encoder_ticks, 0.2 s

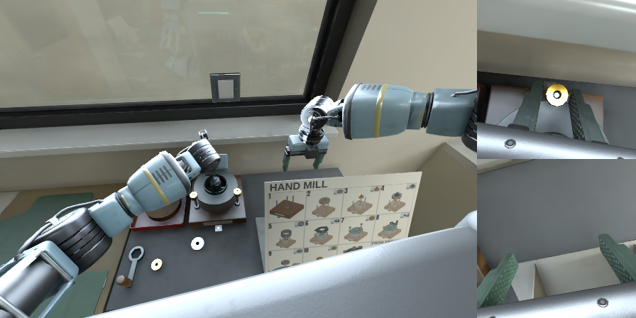R joints 110 48 -119 91 -84 70 -133, 490 -318 963, -1 -1 -100, -11 -99 1, 98. L joints 68 5 -70 73 27 -69 52, 595 -30 921, 58 -14 -80, -23 -97 1, 32. Torso joints 508. Base. Head -12 45. Camera 105 -16 1436, 69 -15 -71, -21 -98 0
3298,2592,700,3088,1098,2843,538,98,2821,2109,1246,2877,2359,1259,2637,32,508,0,0,2048,1911,2559

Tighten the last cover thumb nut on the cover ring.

3298,2592,700,3088,1098,2843,538,98,2823,2007,1261,2777,2241,1122,2862,32,508,0,0,2048,1912,2560
